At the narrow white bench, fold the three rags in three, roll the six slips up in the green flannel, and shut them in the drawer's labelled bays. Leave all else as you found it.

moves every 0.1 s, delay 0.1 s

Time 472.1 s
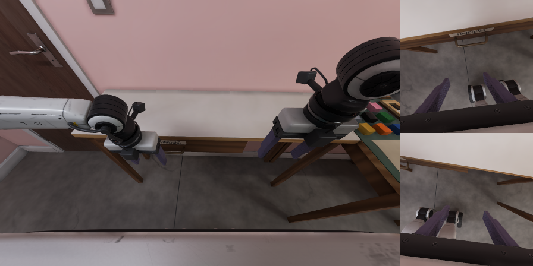C552 R558589299500600507600500497090e628529265 L454610304500600508600500497090e383529278 E500552

L489465494499500500500e489483485
L489464494e489484484
L488464495e490486484
L489468494e494488487
L494480496499500501500
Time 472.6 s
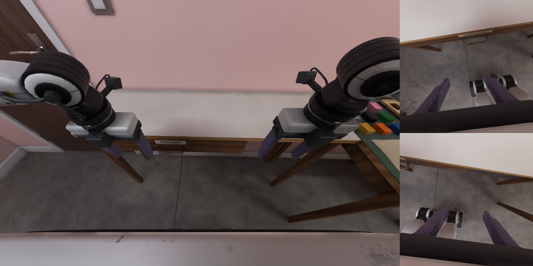C552 R558589299500600507600500497090e628529265 L448592301501600508600500497090e378522271 E500552

hold
L500500501499500500500
hold
hold
hold
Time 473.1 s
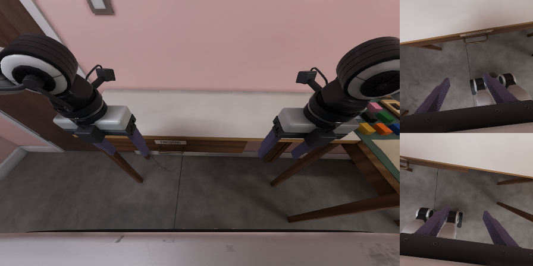C552 R558589299500600507600500497090e628529265 L447589301500600507600500497090e377520269 E500552

hold
hold
hold
hold
hold
